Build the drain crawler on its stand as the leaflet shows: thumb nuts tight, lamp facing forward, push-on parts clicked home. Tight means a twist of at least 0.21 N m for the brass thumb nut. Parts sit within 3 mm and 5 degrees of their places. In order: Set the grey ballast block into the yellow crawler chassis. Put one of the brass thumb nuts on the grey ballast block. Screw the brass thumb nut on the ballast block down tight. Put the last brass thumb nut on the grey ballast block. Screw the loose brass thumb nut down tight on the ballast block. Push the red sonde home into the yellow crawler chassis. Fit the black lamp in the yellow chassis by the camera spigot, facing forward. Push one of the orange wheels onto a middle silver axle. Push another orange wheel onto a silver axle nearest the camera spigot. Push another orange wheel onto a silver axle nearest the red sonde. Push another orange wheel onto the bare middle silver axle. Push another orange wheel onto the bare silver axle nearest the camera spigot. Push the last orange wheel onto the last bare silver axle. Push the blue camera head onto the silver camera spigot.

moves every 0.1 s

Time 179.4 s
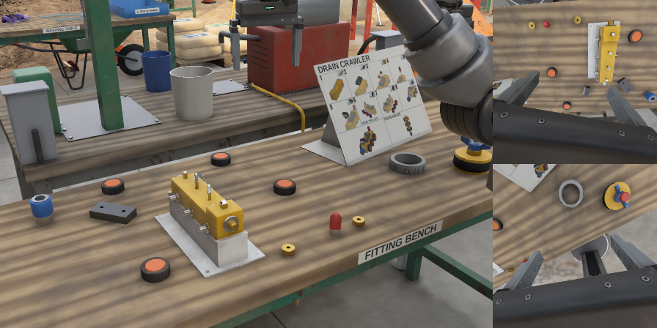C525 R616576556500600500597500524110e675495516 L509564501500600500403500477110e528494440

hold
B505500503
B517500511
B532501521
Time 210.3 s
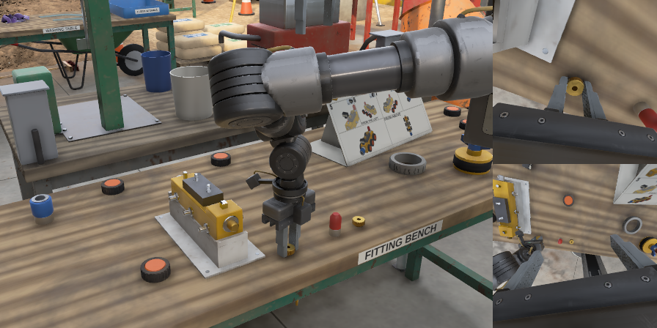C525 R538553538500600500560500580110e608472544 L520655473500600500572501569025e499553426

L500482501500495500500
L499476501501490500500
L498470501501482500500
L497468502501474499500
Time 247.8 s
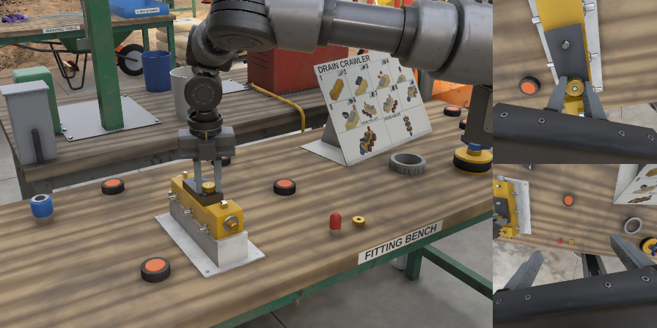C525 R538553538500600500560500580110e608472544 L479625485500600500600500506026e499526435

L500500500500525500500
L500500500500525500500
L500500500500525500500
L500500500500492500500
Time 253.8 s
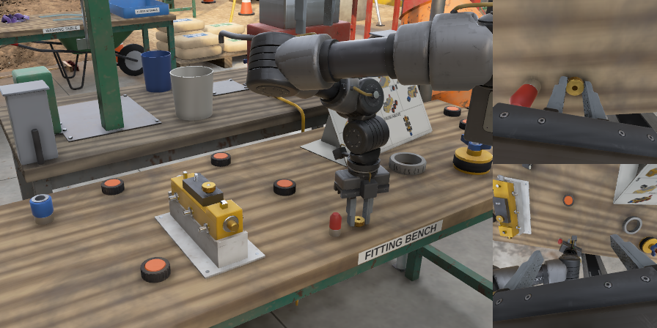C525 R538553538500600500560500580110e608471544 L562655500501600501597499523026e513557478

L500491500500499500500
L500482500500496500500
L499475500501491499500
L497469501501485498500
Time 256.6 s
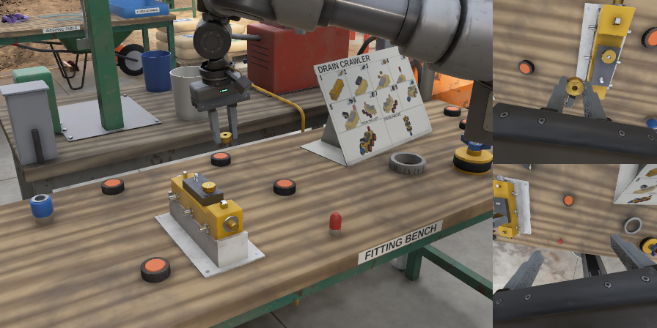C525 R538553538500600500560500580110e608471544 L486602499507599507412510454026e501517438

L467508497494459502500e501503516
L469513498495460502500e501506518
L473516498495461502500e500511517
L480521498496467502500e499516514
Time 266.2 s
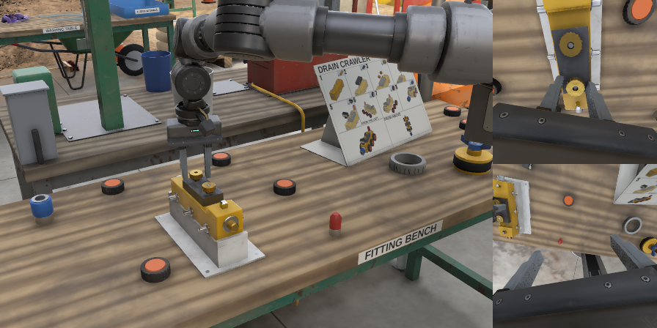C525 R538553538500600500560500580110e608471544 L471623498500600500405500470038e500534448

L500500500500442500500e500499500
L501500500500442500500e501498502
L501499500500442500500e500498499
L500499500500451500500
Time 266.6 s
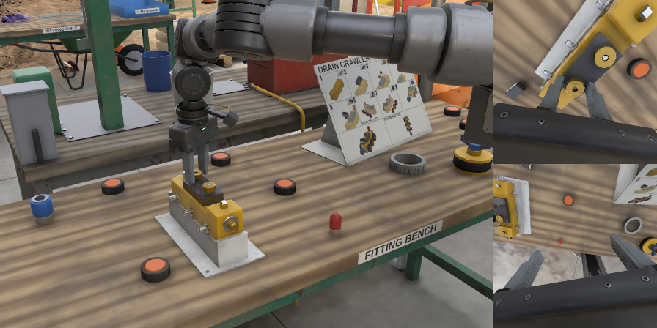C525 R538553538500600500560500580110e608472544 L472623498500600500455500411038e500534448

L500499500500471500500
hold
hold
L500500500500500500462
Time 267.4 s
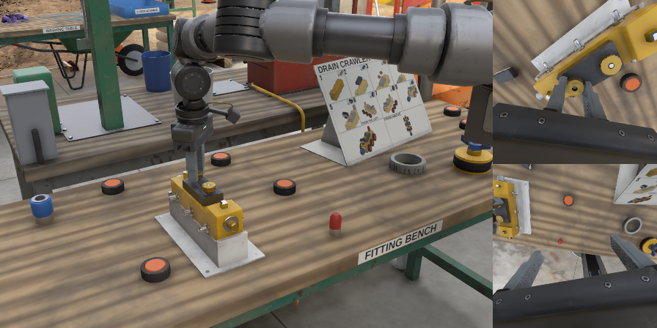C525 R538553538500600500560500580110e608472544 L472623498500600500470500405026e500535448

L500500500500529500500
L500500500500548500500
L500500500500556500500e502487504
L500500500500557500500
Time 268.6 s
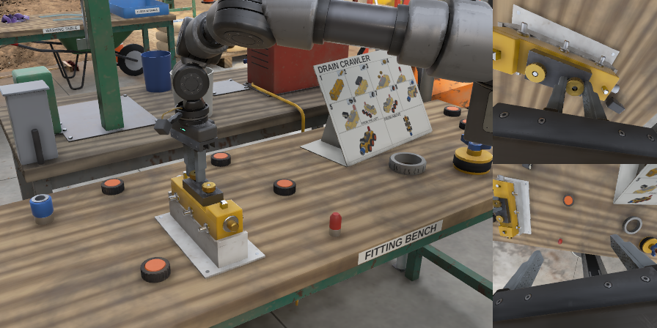C525 R538553538500600500560500580110e608471544 L471624498500600500437500578026e501528450

L502500500500558500500e500501501
L502500500500558500500e500501501
L502500500500557500500e500501501
L502500500500558500500e500501501
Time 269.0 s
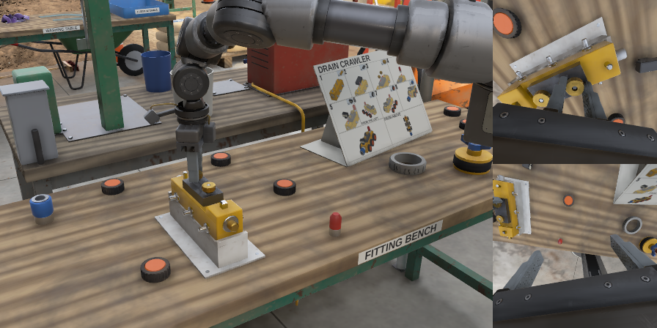C525 R537553538500600500560500580110e608472544 L471624498500600500523500597026e501528450

L502500500499558500500e500501501
L502500499499557500500e500501501
L502500499500557500500e500501501
L501500499500558500500e500500501
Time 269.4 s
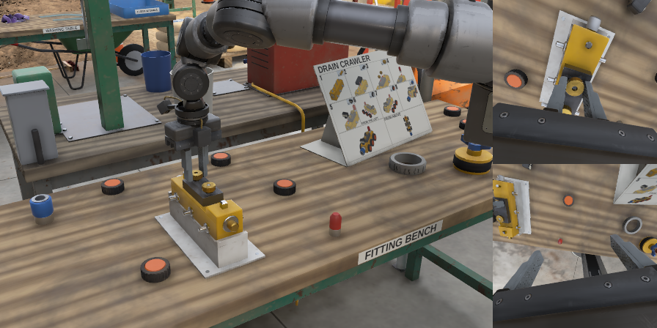C525 R537553538500600500560500580110e608472544 L471624498500600500586500551026e501528450

L501500499499558500500e500501501
L501500499499558500500e499504499
L501500499500558500500
L501500499500557500500e500500500
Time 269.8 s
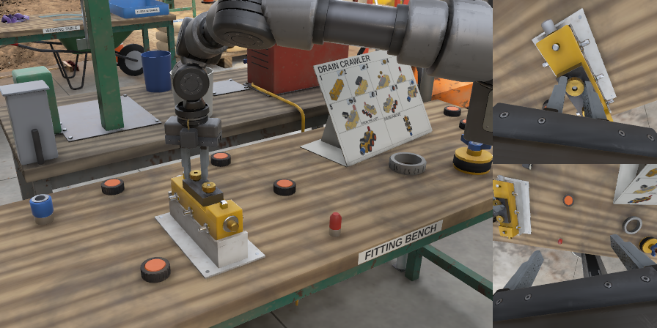C525 R538553538500600500560500580110e608471544 L471624498500600500596500473026e501529450

L501500499500557500500
L501500499500549500500
L501500499500529500500
hold
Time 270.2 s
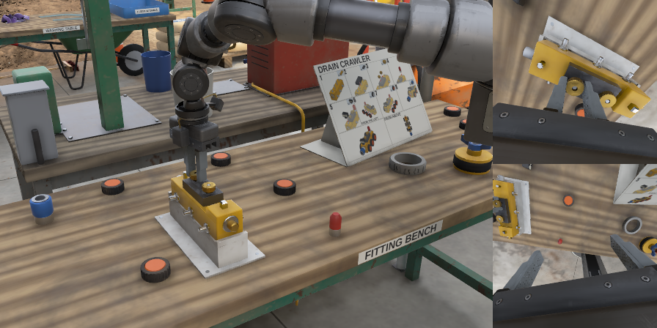C525 R538553538500600500560500580110e608472544 L472624498500600500568500427026e501527451

hold
hold
L500500499500499500512
hold
hold
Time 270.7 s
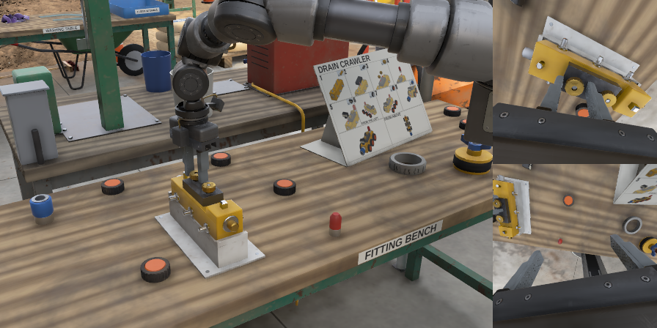C525 R538553538500600500560500580110e608472544 L472624498500600500568500426038e501527451

L500500500500500500500
L500500500500492500500
L500500501500471500500
L500499500500452500500
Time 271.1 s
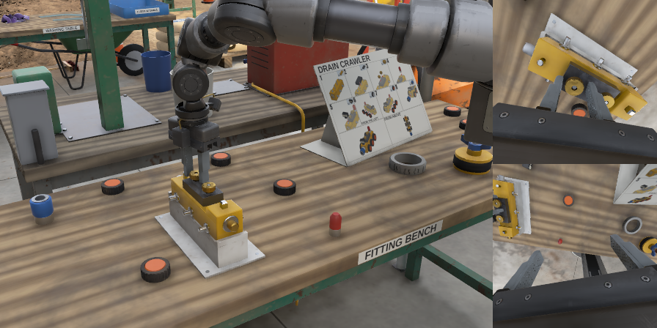C525 R538553538500600500560500580110e608472544 L471624498500600500578500438038e501528450

L501499500500443500500
L500500500500442500500
L500500500500442500500
L500500500499443500500
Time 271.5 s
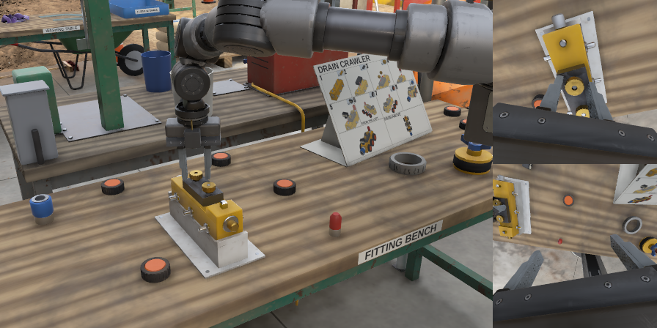C525 R538553538500600500560500580110e608472544 L472624498500600500599500513038e500533448

L500500500499442500500e499505499
L501500500500442500500e500501500
L501499500500442501500e500498499
L500499500500443501500e500500499
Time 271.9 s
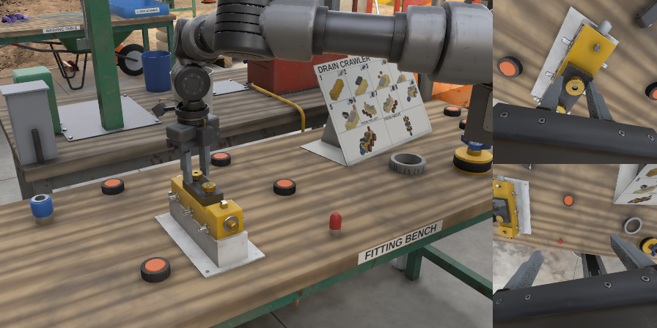C525 R538553538500600500560500580110e608471544 L472624498500600500567500574038e500534448

L500500500500443500500e500501500
L500500500500442500500e500498500
L501500500500442500500
L501500501500443500500e500499500
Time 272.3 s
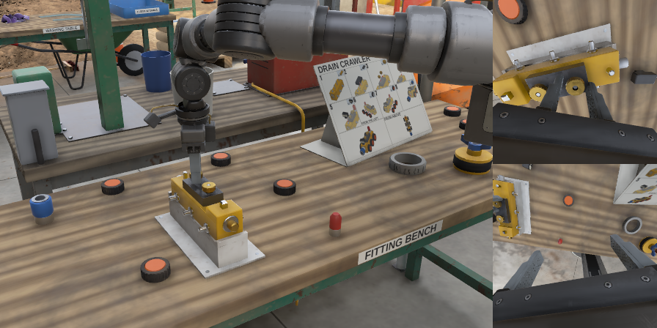C525 R538553538500600500560500580110e608471544 L472624498500600500483500599038e500534448

L500500500500442500500
L500499500500443500500e500499500
L500500500500443500500e500499500
L500500500500443500500e500498500
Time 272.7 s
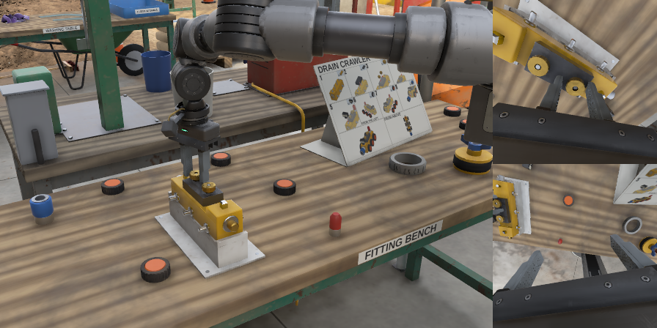C525 R538553538500600500560500580110e608472544 L471624498500600500418500557038e500534448

L501500500500442500500e500501500
L501500500500442500500e500500500
L501500500500442500500e500499500
L500499500500442500500
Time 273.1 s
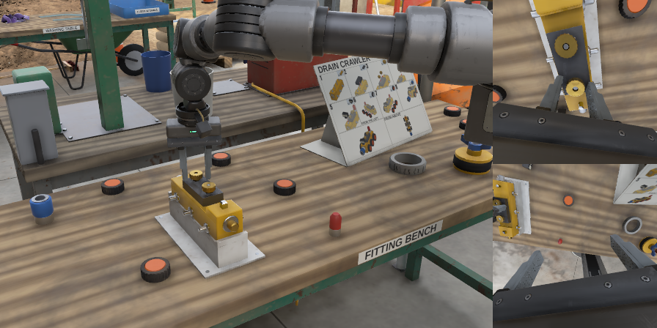C525 R538553538500600500560500580110e608471544 L472624498500600500402500479038e500534448

L500499500500442500500e500500500
L500500500500443500500
L500500500500443500500e500499500
L500500500500450500500
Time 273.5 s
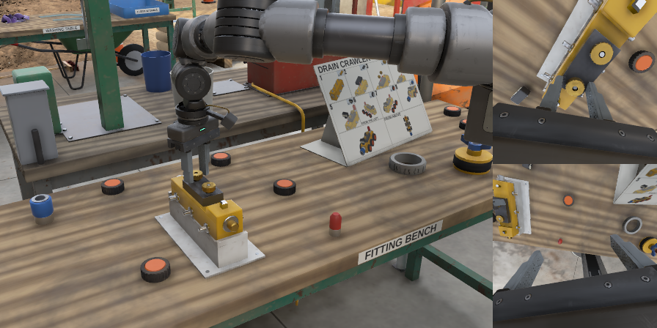C525 R538553538500600500560500580110e608472544 L472624498500600500439500421038e500535448

L500500500500471500500
L501500500e500499500
hold
L500499500500500500462
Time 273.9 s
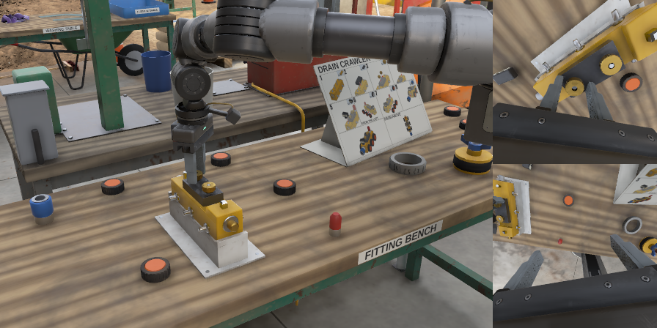C525 R538553538500600500560500580110e608471544 L472624498500600500470500405038e500535448

L500500500
hold
hold
L500500500500509500500
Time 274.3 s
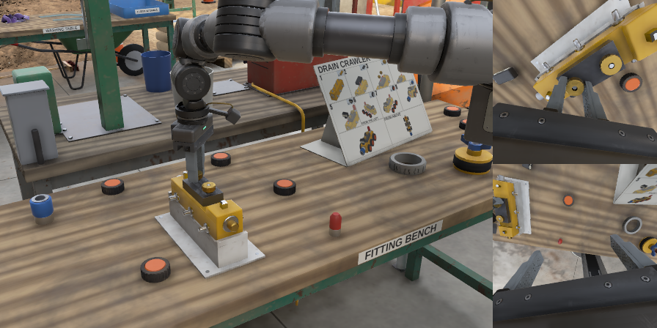C525 R538553538500600500560500580110e608471544 L472624498500600500470500404027e500535448

L500500500500529500500
L500500500500547500500
L500500500500556500500e502488504
L500500500500558500500
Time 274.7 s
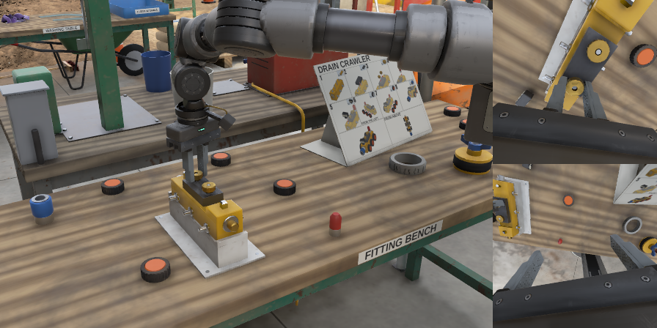C525 R538553538500600500560500580110e608472544 L471624498500600500425500434027e500532449

L501500500500558500500
L501500500500557500500
L501500500500558500500e500499500
L501500500500558500500
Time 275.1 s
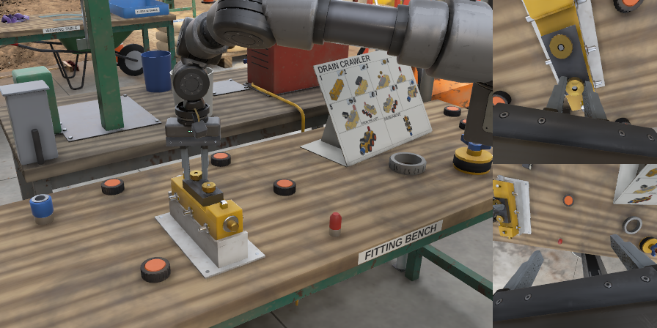C525 R537553538500600500560500580110e608472544 L471624498500600500400500509027e501529450

L501500500500558500500e500501501
L501500500500557500500e500501501
L501500500500558500500e500501501
L501500500500558500500e500501501
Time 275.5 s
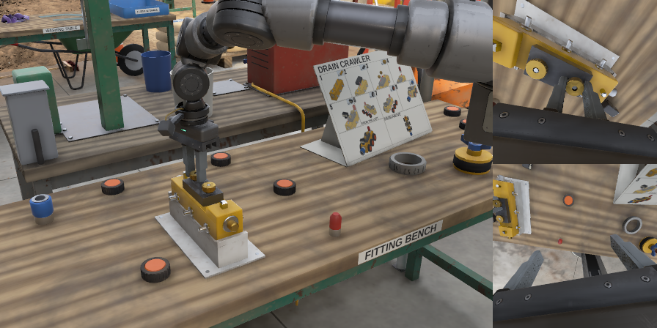C525 R538553538500600500560500580110e608472544 L471624498500600500437500578027e501529450

L501500500500558500500e500501501
L502500500500558500500e500501501
L502500500500558500500e500501501
L502500500499558500500e500501501
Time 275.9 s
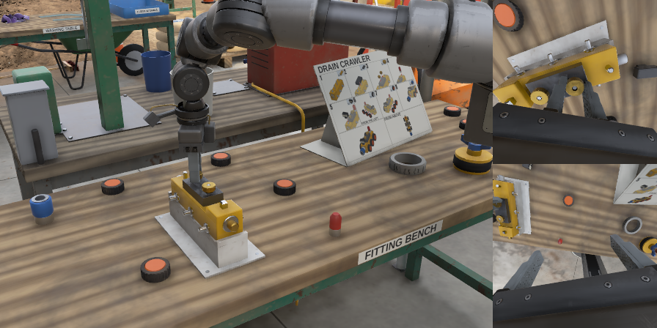C525 R537553538500600500560500580110e608472544 L471624498500600500513500599027e501529450

L502500500499557500500e500501501
L502500499500558500500
L501500499499558500500e500501501
L501500499499558500500
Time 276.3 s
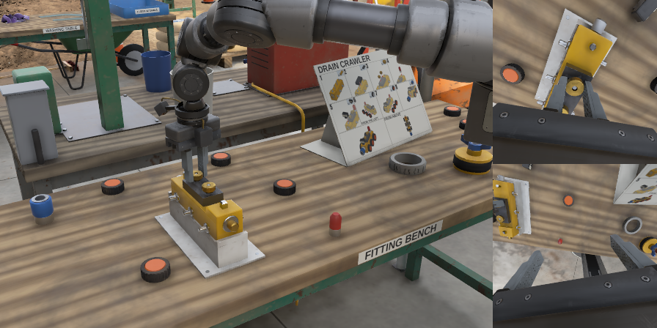C525 R537553538500600500560500580110e608471544 L471624498500600500574500567027e501528450

L501500499499558500500e500501500
L501500499499558500500e500502501
L501500499500558500500e500501501
L501500499500557500500e500501501
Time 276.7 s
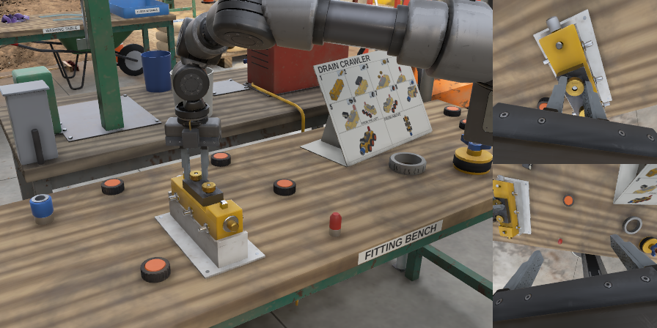C525 R538553538500600500560500580110e608472544 L471624498500600500598500483027e501529450

L501500499500557500500
L501500499500549500500
L501500499500529500500
hold
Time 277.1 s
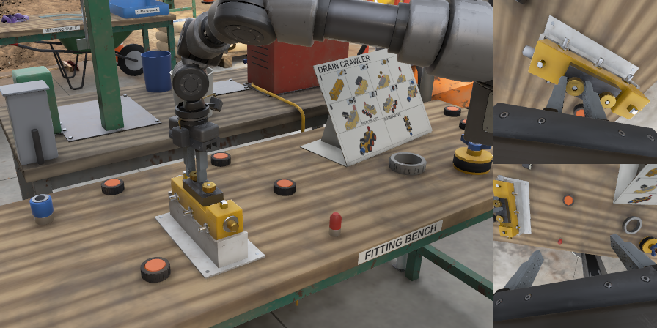C525 R538553538500600500560500580110e608472544 L471624498500600500571500429027e501527451

hold
hold
L500500499500500500511
hold
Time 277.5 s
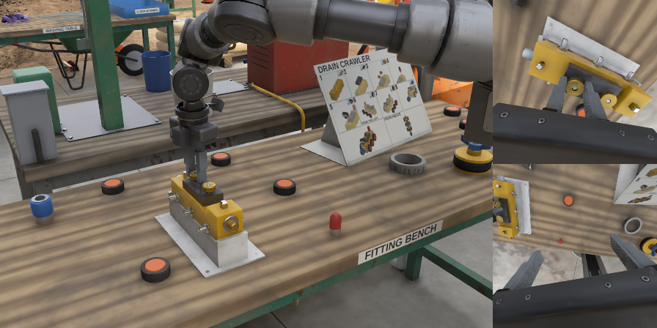C525 R538553538500600500560500580110e608472544 L472624498500600500567500426035e502527451

hold
hold
L500500500500491500500
L500500501500470500500
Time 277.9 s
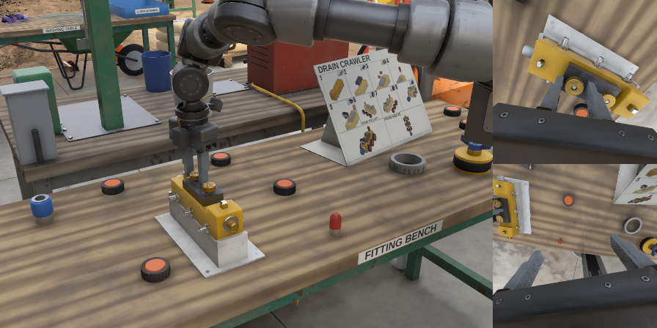C525 R538553538500600500560500580110e608472544 L471624498500600500574500432038e501527450

L501500501500452500500
L501499500500444500500
L500500499500443500500
L500500500500442500500
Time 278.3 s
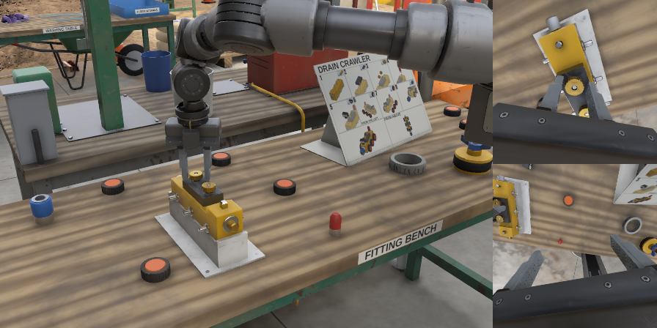C525 R538553538500600500560500580110e608472544 L472624498500600500600500503038e500532449

L500500500499442500500
L500499500499442500500e499505499
L501500500500442500500e500501500
L500500500500442501500e500498499
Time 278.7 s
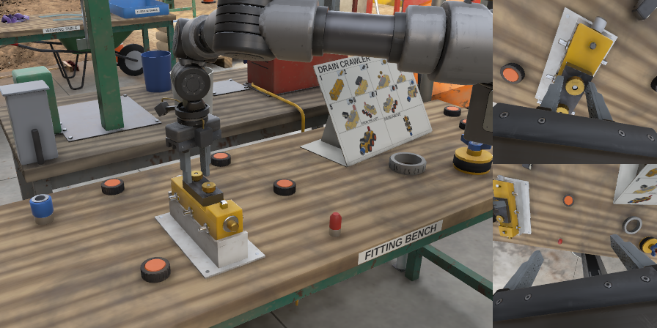C525 R538553538500600500560500580110e608471544 L472624498500600500567500574038e500534448

L500500500500443500500
L500499501500443500500e500500500
L500499500500442500500e500498500
L501500500500443500500e500499500
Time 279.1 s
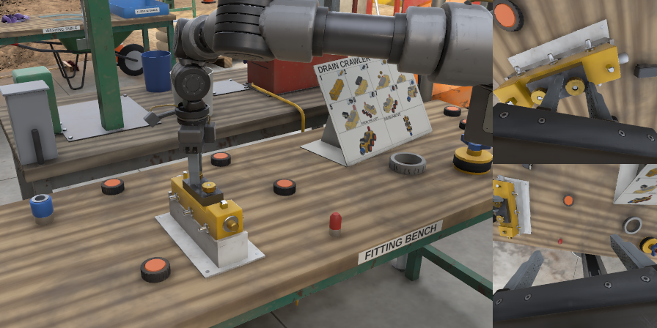C525 R538553538500600500560500580110e608472544 L471624498500600500494500600038e500534448

L501500500500442500500e500500500
L500500500500442500500
L500500500500442500500e500499500
L500500500500442500500
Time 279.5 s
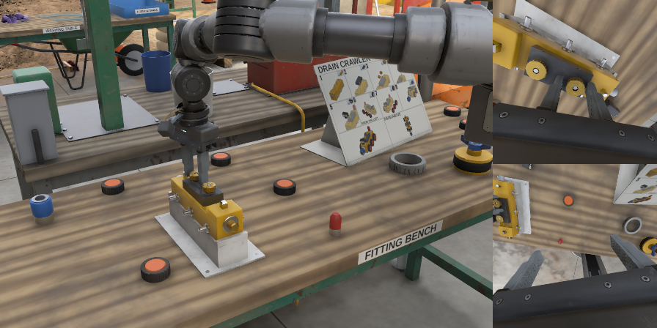C525 R538553538500600500560500580110e608471544 L471624498500600500430500572038e500535448

L501500500500442500500e501497502
L501500500500442500500
L501499500500442500500e500499500
L500500500500442500500e500498500
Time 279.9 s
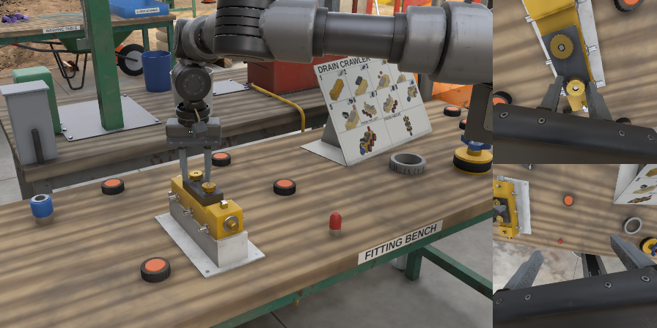C525 R538553538500600500560500580110e608471544 L472624498500600500401500489038e500535448

L500500500500442500500e501497502
L500500500500442500500e500501500
L500499500500443500500e500501500
L500499500500443500500
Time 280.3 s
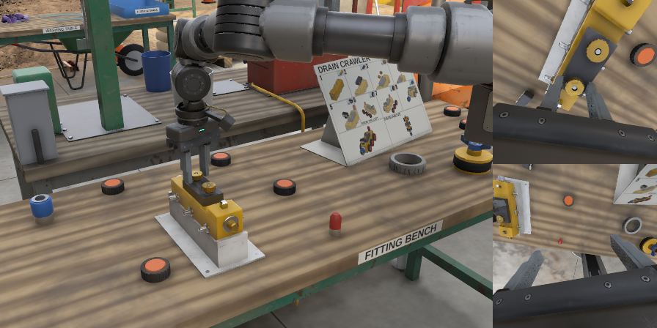C525 R538553538500600500560500580110e608471544 L471624498500600500439500421038e500534448

L501500500500450500500e500501500
L500500500500471500500
L500500500500490500500
hold
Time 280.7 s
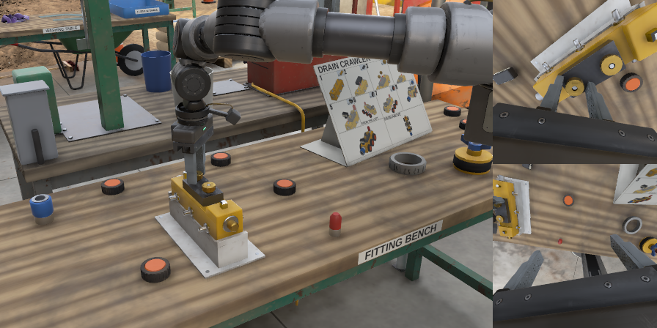C525 R538553538500600500560500580110e608472544 L471624498500600500471500404038e500535448

L501500500500500500462
hold
L500500500
hold
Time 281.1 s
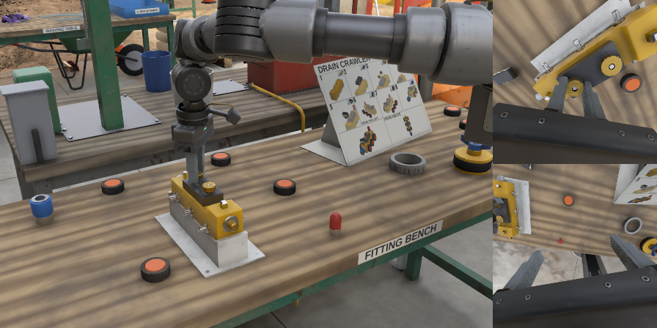C525 R538553538500600500560500580110e608472544 L472624498500600500470500404025e500535448

hold
hold
L500500500500509500500
L500500500500529500500
L500500500500547500500e501490502
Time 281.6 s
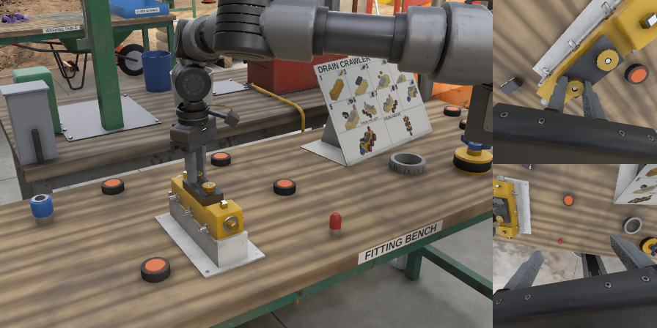C525 R538553538500600500560500580110e608472544 L472624498500600500455500411025e500534448

L500500500500556500500
L500500500500558500500
L500500501500558500500
L500500501500557500500
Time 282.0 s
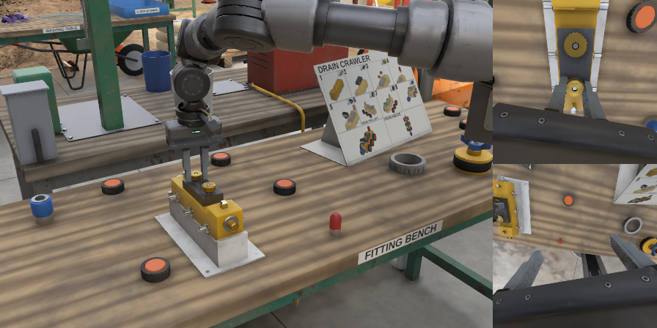C525 R538553538500600500560500580110e608471544 L471624498500600500402500479025e501530449

L501500501500558500500e501497502
L501500501500558500500
L501500501500558500500e500501500
L501500501500558500500e500502501
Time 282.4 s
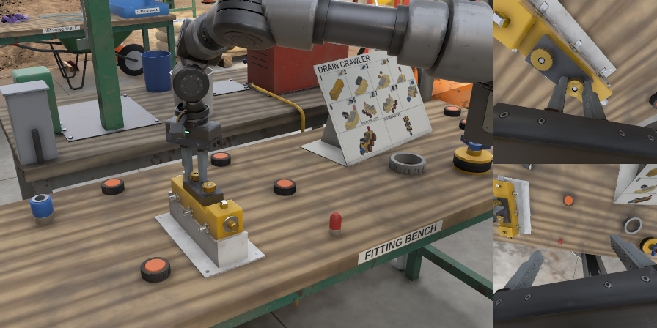C525 R537553538500600500560500580110e608472544 L471624498500600500412500547025e501529450

L501500500499558500500e500502501
L502500500499558500500e500502501
L502500500499558500500
L502500500500558500500e500500501
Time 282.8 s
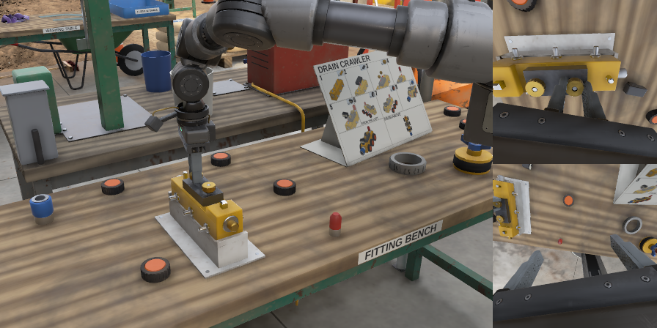C525 R537553538500600500560500580110e608472544 L471624498500600500473500596025e501529450

L502500500499558500500e500501501
L502500500499558500500
L502500500499558500500e500501500
L502500499499558500500
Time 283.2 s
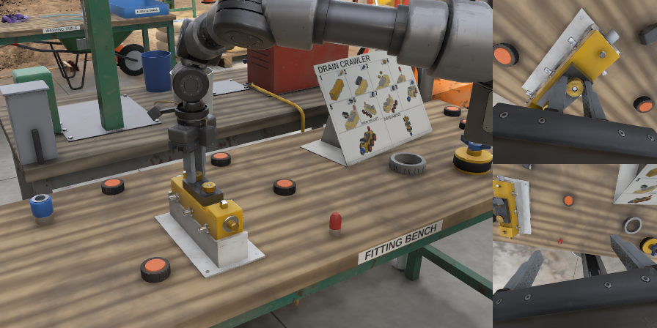C525 R537553538500600500560500580110e608472544 L471624498500600500559500581025e501529450

L502500499499558500500e500501500
L502500499499558500500e500502501
L502500499499558500500
L501500499499557500500e500500500
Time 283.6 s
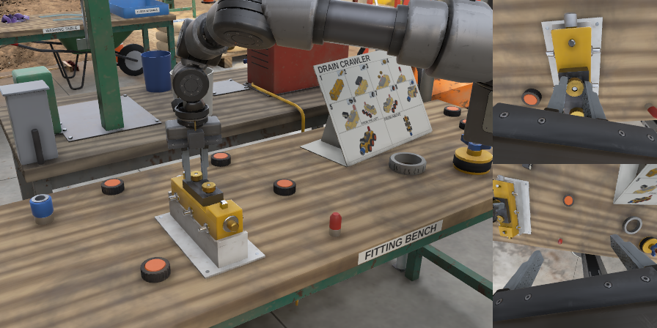C525 R537553538500600500560500580110e608472544 L471624498500600500599500513025e501529450

L501500499500557500500e499504498
L501500499500558500500
L501500499500558500500
L501500499500550500500
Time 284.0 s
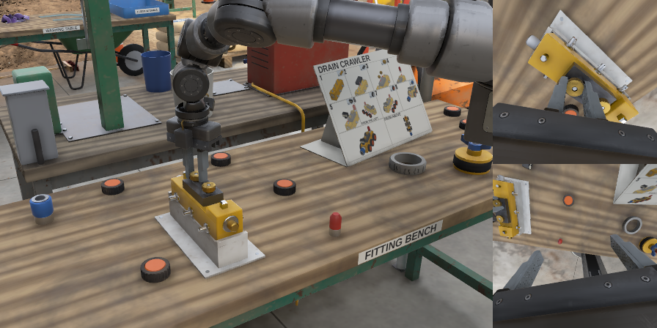C525 R538553538500600500560500580110e608472544 L472624498500600500584500446025e501528451

L500499499500529500500
hold
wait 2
L500499499500500500513
hold
